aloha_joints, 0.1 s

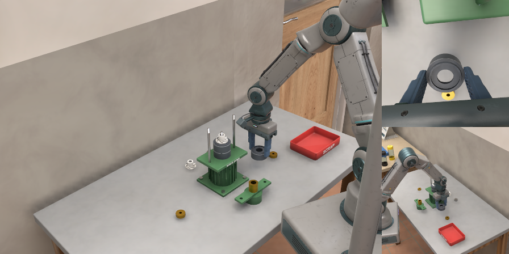R joints 7 32 28 117 -24 37 -76, 488 122 854, 0 0 -100, 92 38 0, 57. Torso joints 480. Camera -646 733 1719, 82 -26 -51, -34 -94 -6
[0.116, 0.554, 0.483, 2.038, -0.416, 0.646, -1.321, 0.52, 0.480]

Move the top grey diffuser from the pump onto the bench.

[0.076, 0.619, 0.432, 2.050, -0.469, 0.567, -1.277, 0.43, 0.481]
